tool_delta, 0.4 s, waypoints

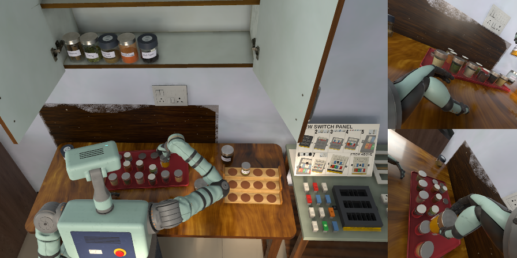R -202 1318 1048, -1 100 0, -72 0 70, 40, tips 13 13 104, 17 65 105, 3 65 105. L -460 1519 924, 92 34 21, 22 0 -98, 66, tips 13 0 104, 18 -78 106, 3 -78 105. Base. Camera 2267, -3 73 69, 100 4 0

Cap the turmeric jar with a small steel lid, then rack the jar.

R375406500500500513485t501513498i500492499m500494499 L500500500500500500501t500500500i500499500m500499500 B500500500
